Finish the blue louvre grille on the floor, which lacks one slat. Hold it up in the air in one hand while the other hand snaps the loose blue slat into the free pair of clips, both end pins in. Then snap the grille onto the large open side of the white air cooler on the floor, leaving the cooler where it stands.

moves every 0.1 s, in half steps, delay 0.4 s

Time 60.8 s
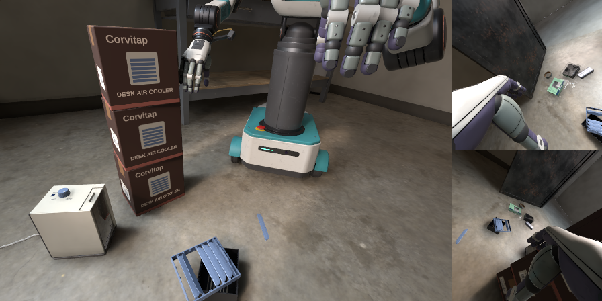C529 R483538426500600500475500403093t515490622i521603619m504605623r487605619l472601598e506466526 L531503318500600500525500597093t515510622i521397619m504395623r487394619l472399598e600498376

hold
Lt507496501i500497499m500499500
Lt534477501i501491496m500490498r500496499
Lt556447489i503477487m500481494r498486493l497496497
Lt552421469i505470479m500465482r497476485l494491493
Lt516413455i504474478m500469481r496470477l491485487
Lt488435462i503485485r497478480l491485485
Lt479464479m501490491
Lt486485491m501494493
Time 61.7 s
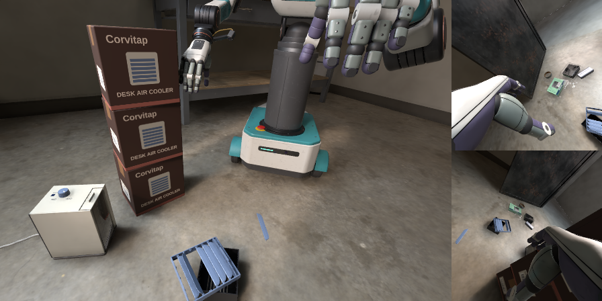C529 R483538426500600500475500403093t515490622i521603619m504605623r487605619l472601598e506466526 L531503318500600500525500597089t548490623i522387615m504386621r487389618l471398598e600498376

Lt492494497i500499499r499499498l499498497
R512510495t500504500i500497501m500496500r500496500l500498501 L506508511506502502500t495497499e515500498
R534526485t500505500i500496501m500495500r500495500l500497502 L516522527514504505500m500499499e542500494
R554540475i500496501m500495500e541542477 L526534544522504508500e559502499
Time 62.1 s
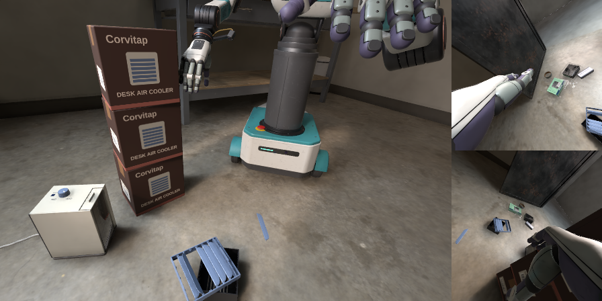C529 R483538426500600500475500403093t515490622i521603619m504605623r487605619l472601598e506466526 L531503318500600500525500597029t564402577i527361593m504355602r483360595l461381583e600498376

R564550466500502500500t500504500m500495500r500496500e529546473 L532542555529506512500i500499499e558512519
R558552449500508500500t500504500m500495500r500496500l500497501e519560460 L534546559533508513500
R542548431500514500500t500504500m500496500r500496500l500497502e513576442 L534548562535508512500t501501500
R524542415500520500500t500503500i500499501e505584430 L535544560532506512500
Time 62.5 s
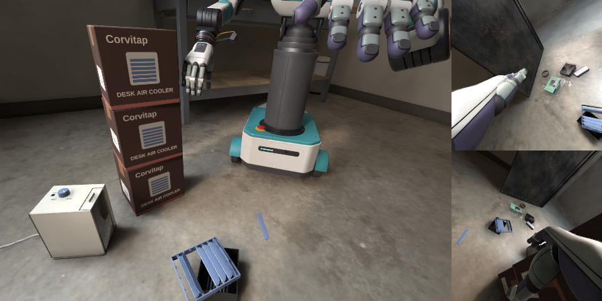C529 R487540425500600500475500403093t515493622i521601620m504602623r488602620l472600599e509469525 L533505321498600505526496596026t556396574i527360592m505351597r482359593l460379580e604498375

R509536407498524499500i500496501l500501500e495584418 L534536559532504515500t500500499
R502534403498526499500l500499500e487578412 L532530557532504515500t500499500
R502532403500526500500i500497501e481572406 L532524557532504515500
R501532405500526500500e478562401 L533520556532502515500
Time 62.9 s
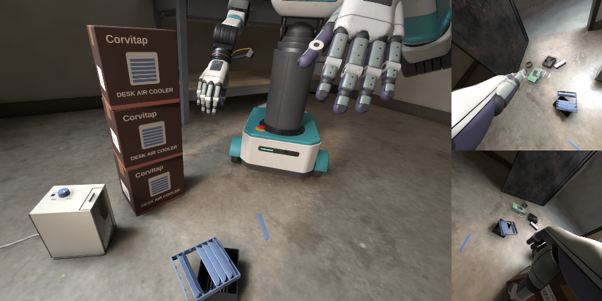C529 R499552414500600501470500405085t515498622i521599620m504596623r488597620l472596601e515482516 L540515335490595529532476592026t556396574i527359591m505350597r482359593l460379580e615502382

R499532404500528500500e473554397 L532520555532502515500
R501532405500528500500e469546393 L532516552531502516500
R501534405500526500500e469538390 L533512547532500518500
R501532405500526500500e470528386 L533506545532498518500
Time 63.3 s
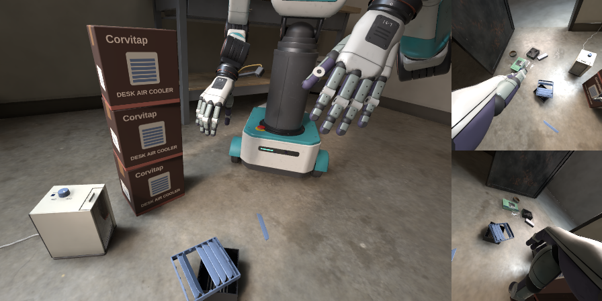C529 R500561390500600500450501414081t515500622i521595621m504596623r488596620l472595602e511503491 L548522350480582553540457581026t556396574i527359591m505350597r482359593l460379580e625507396

R499532404497526500500e470520383 L531502543531498516500e529500536
R501532405498526499500e472510380 L531500540530498518500e542494528
R501532405500526500500e477500374 L530498539531498519500e542492528
R501540411500524500500e483490376 L528496538531496519500
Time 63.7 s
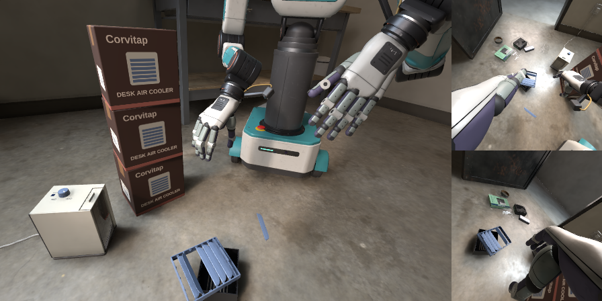C529 R501568372500600501435501424080t515500622i521595622m504596623r488596620l472595602e506510472 L554525361471566569546446571026t556396574i527359591m505350597r482359593l460379580e629508404

R500554421500522500500e502486388 L524496537530494518500
R499564446498516499500e518486415 L520496538530494518500
R500570473 L515496537530494518500
R500566494 L512496537530492518500
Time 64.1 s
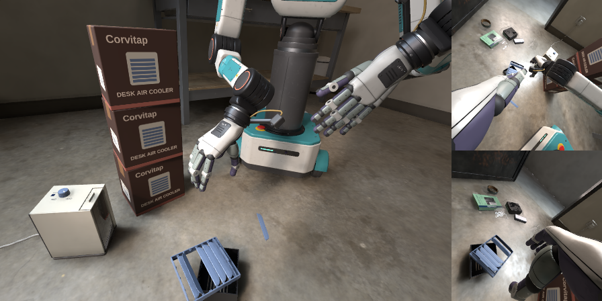C529 R501575350500600500421500439080t515500622i521595622m504596623r488596620l472595602e501513445 L560524370462544582553438558026t556396574i527359591m505350597r482359593l460379580e637507411

R502556501500500500500 L512496537530492518500
R500534503 L512496535528492519500
L512496529528490519500
L511496523530488518500
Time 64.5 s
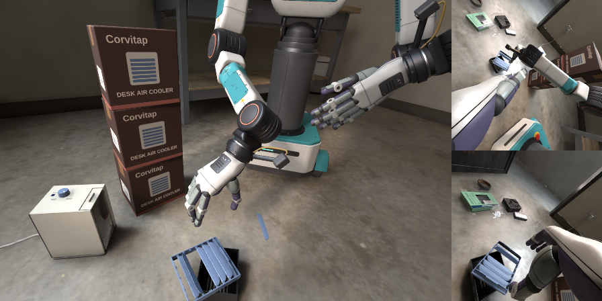C529 R500589338500600500414500449080t515500622i521595622m504596623r488596620l472595602e503510426 L564522379454519587560434546026t556396574i527359591m505350597r482359593l460379580e639507421

R499500502 L513498519528488517500
L512500516527488518500
L511498518527486518500
L514500515527486518500
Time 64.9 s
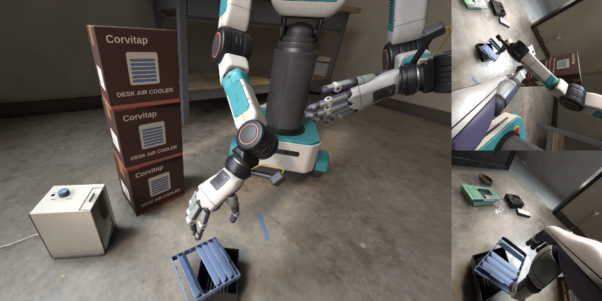C529 R501597338500600500414500449080t515500622i521595622m504596623r488596620l472595602e506509422 L567520387446489583567434535026t556396574i527359591m505350597r482359593l460379580e639507433

L516502509527486518500
L517506502527484518500
L520508499528482517500
L522508496527482515500
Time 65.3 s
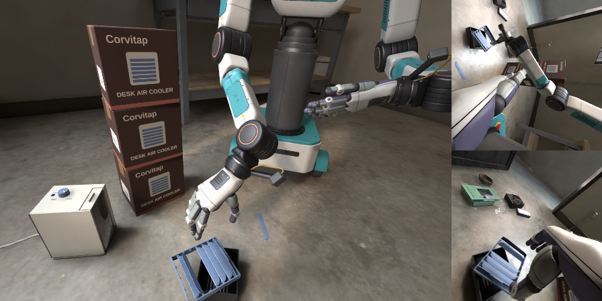C529 R501597338500600500414500449080t515500622i521595622m504596623r488596620l472595602e506509422 L569519390441465573573437529026t556396574i527359591m505350597r482359593l460379580e637507442

L521508494525482517500e502496515
L518510492525482517500e505496512
L514514491525482514500
R500498500 L504514490525480514500e484500515
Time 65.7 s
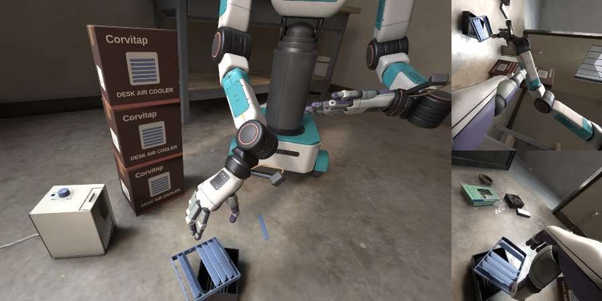C529 R501597338500600500414500449080t515500622i521595622m504596623r488596620l472595602e506509422 L574520389439443555577442526026t556396574i527359591m505350597r482359593l460379580e635506447

L494516489524478515500e488500514
L486518488524478515500e491500511
L482520487525478514500e491500511
L482520487524478513500e488500511
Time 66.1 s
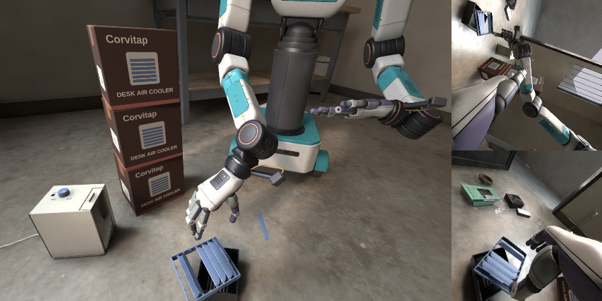C529 R501597338500600500414500449080t515500622i521595622m504596623r488596620l472595602e506509422 L577521387440429537580446526026t556396574i527359591m505350597r482359593l460379580e635506450

L484524488524478513500e486500509
L486528488525478511500e477502511
L492534488525476511500e466504515
L496538486522474511500
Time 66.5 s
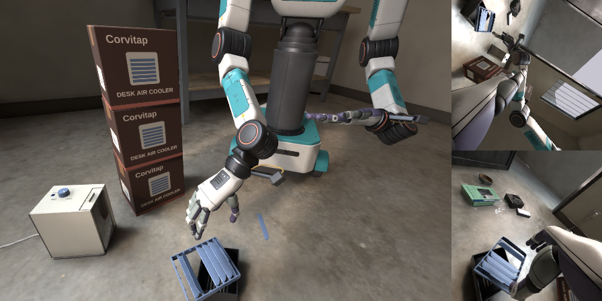C529 R501597338500600500414500449080t515500622i521595622m504596623r488596620l472595602e506509422 L574526383445417510581450531026t556396574i527359591m505350597r482359593l460379580e631506453

L498540487522474511500
L498536487521476510500
L498534490519480509500
L499528492516484506500
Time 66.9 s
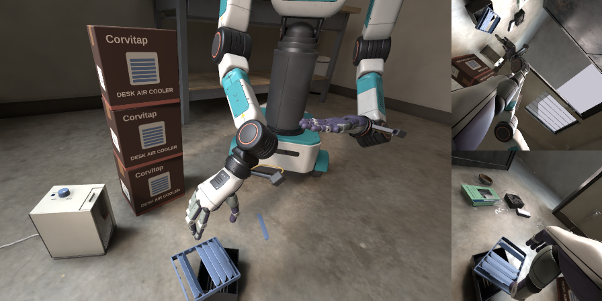C529 R501597338500600500414500449080t515500622i521595622m504596623r488596620l472595602e506509422 L572531380452413488580452535026t556396574i527359591m505350597r482359593l460379580e627506455

L498520493512488505500
L498512496507492504500
hold
hold
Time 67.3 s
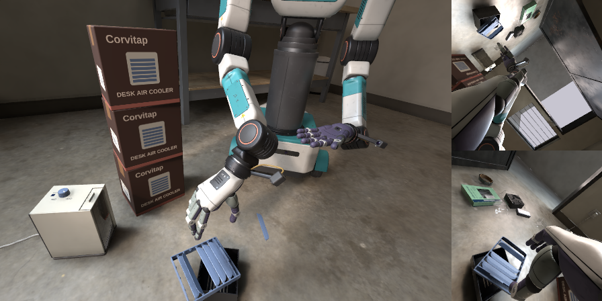C529 R501597338500600500414500449080t515500622i521595622m504596623r488596620l472595602e506509422 L572541376464413465577452542026t556396574i527359591m505350597r482359593l460379580e616508456

hold
hold
R500502500 L500500500
R502514501e517516505 L502512501e485510502
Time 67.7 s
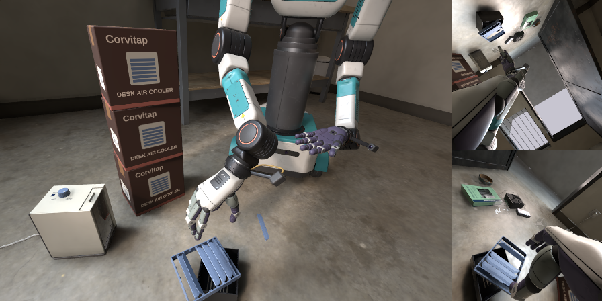C529 R501597338500600500414500449080t515500622i521595622m504596623r488596620l472595602e506509422 L572543375468414460575451544026t556396574i527359591m505350597r482359593l460379580e614508456

R502532504e530538511 L502530501501500498500e472526505
R502550507503500500500e533550511 L500546503e469536499
R500550503e531550504 L502548501e473540492
R501544498e531548504 L500546500e477540490
R498532496e530548508 L497534497e479536497
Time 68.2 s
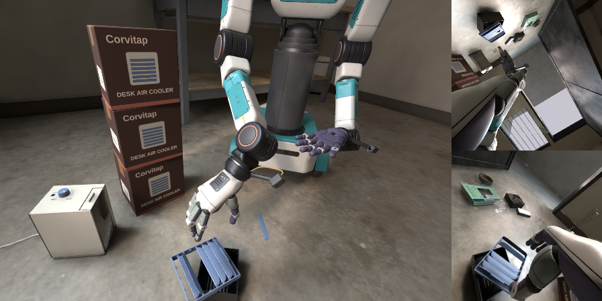C529 R501599338500600500414500449080t515500622i521595622m504596623r488596620l472595602e507510422 L572545375468414459575451544026t556396574i527359591m505350597r482359593l460379580e613508456

R498516493497500500500e529540512 L498518496499500502500e480528504
R498500493e523518507
R500494497499500502500
hold
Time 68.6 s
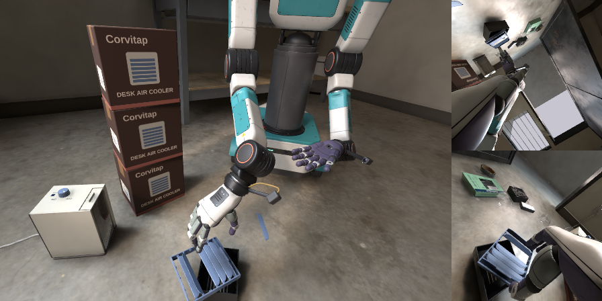C529 R501610339501600501414501449080t515500622i521595622m504596623r488596620l472595602e514521423 L572556375467415459575450543026t556396574i527359591m505350597r482359593l460379580e607517455

hold
hold
R502526504e482498487
R503552505e468494470
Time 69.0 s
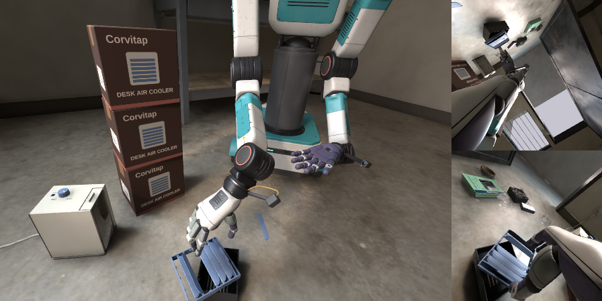C529 R501611338500600500414500449080t515500622i521595622m504596623r488596620l472595602e519526425 L572557375468414460575451544026t556396574i527359591m505350597r482359593l460379580e604520456

R499560504e472490457
R500552503e481484449
R500542503e490484451
R499528502e497486460
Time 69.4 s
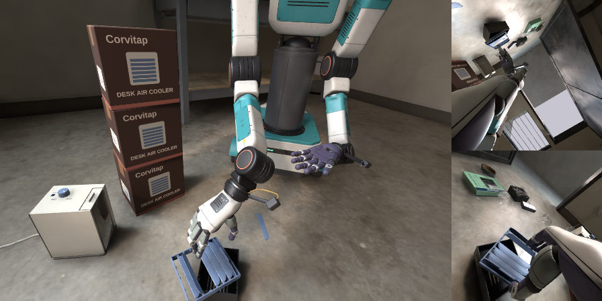C529 R501615338500600500414500449080t515500622i521595622m504596623r488596620l472595602e518526424 L572557375468414459575451544026t556396574i527359591m505350597r482359593l460379580e604520456

R500514500
hold
hold
Rt500501500i500498500m500498500r500499500l500506498
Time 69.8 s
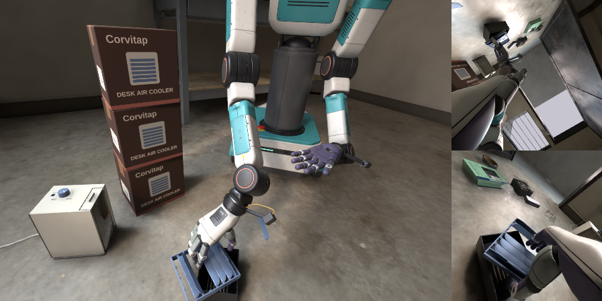C529 R501626339500600500414500449080t515500622i521595622m504596623r488596620l472595602e513522411 L572557375468414459575451544026t556396574i527359591m505350597r482359593l460379580e604520456

Rt500505500i500495501m500495500r500495500l500503499
Rt500508500i500492501m500492500r500492500l501499501
Rt500510500i500490501m500490500r500490500l501494503
Rt500510500i500491501m500489500r500489500l501492503
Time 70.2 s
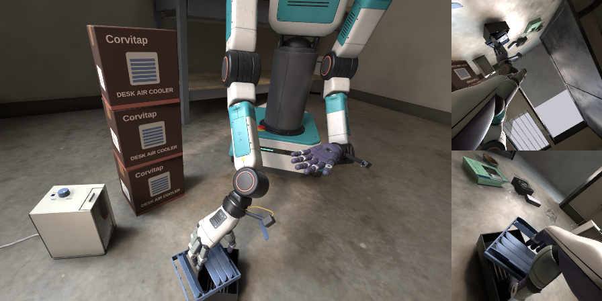C529 R501627339500600500414500449080t515500622i521595622m504596623r488596620l472595601e513522410 L572557375468414459575451544026t556396574i527359591m505350597r482359593l460379580e604520456

Rt500508500i500493500m500490500r500490500l500492503
Rt500497500i500497500m500501500r500501500l500491503
Rt500507500i500494501m500500499r500501500l500491503
Rt500520498i500490500m500498499r500499500
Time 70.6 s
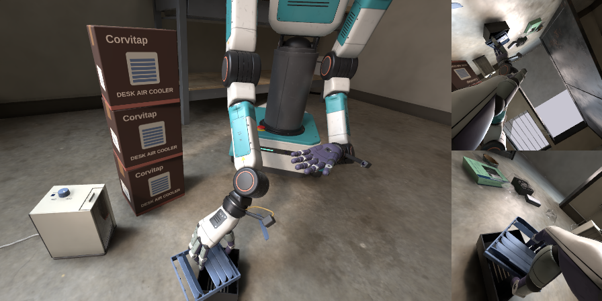C529 R501627339500600500414500449064t515508622i521587623m504586623r488587620l472594602e513522411 L572557375468414459575451544026t556396574i527359591m505350597r482359593l460379580e604520456

Rt502533494i499483499m500491498r500496500
Rt502532494i499482499m500491499
Rt502533492i499478498m500488498l500498500
Ri500477498r500495500l500496501
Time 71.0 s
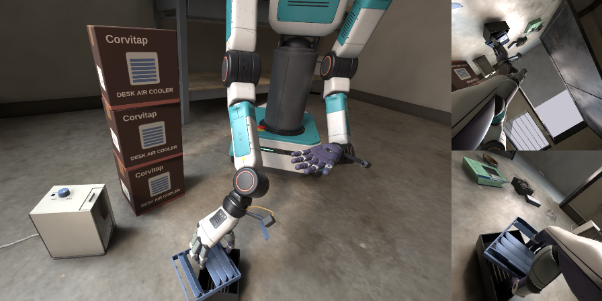C529 R501627339500600500414500449063t515507622i521584623m504584623r487585620l472583606e513522411 L572557375468414459575451544026t556396574i527359591m505350597r482359593l460379580e604520456

hold
Rt501533492i500478498m501489499
hold
hold
hold
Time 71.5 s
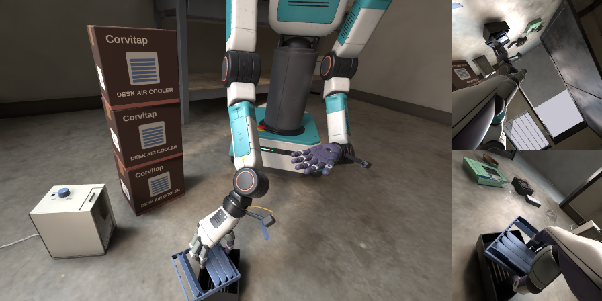C529 R501627339500600500414500449059t516509623i521584623m504583622r487584620l472579607e513522411 L572557375468414459575451544026t556396574i527359591m505350597r482359593l460379580e604520456

Rm500489498
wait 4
Rr501495499
hold
Rt500533491
Rr500495500
hold
Rr500494500
hold
